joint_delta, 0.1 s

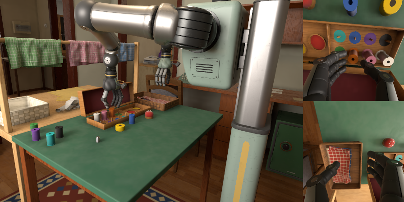R joints 124 56 -122 132 -76 12 73, 401 -269 170, -1 1 -100, 1 100 1, 69, tips 0 -44 145, 23 43 146, 0 43 147, -23 43 146. L joints 99 14 -112 88 -69 8 70, 547 41 74, 2 -3 -100, 9 100 -3, 34, tips 0 26 145, 23 -25 147, 0 -26 146, -23 -25 147. Torso joints 715. Base. Camera -148 809 389, 49 -83 -27, -85 -52 4

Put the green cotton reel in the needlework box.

R501499501500500501501501t500500500i500500500m500500500r500500500 L526525497524489520496507t500503500i500497500m500498500r500498500 B500500500
